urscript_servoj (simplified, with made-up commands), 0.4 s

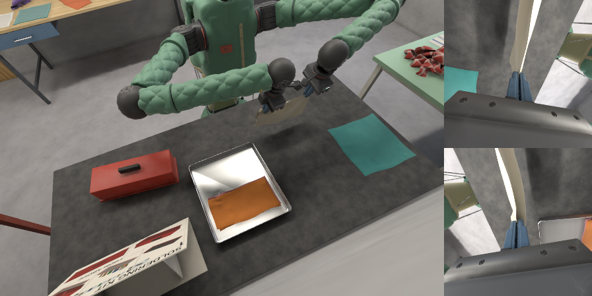R joints 102 37 -84 108 115 -103 -16, 663 -85 176, -23 0 -97, 97 1 -23, 2. L joints 113 39 -98 109 120 -96 -20, 661 107 176, -23 0 -97, -97 -1 23, 2. Torso joints 452. Base. Camera 1146 -420 805, -52 14 -84, 38 92 -8
right: servoj([1.7760, 0.6501, -1.4692, 1.8806, 2.0124, -1.8015, -0.2779])
right: rq_move(250)
left: servoj([1.9641, 0.6884, -1.7034, 1.8995, 2.0978, -1.6693, -0.3547])
left: rq_move(250)
set_torso([0.452])
set_base([0.000, 0.000, 0.0000])

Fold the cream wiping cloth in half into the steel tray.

right: servoj([1.8102, 0.7401, -1.5283, 1.8485, 2.0526, -1.8338, -0.3979])
right: rq_move(252)
left: servoj([1.9421, 0.5597, -1.6979, 1.7956, 2.1471, -1.6628, -0.3338])
left: rq_move(252)
set_base([0.000, 0.000, -0.0001])
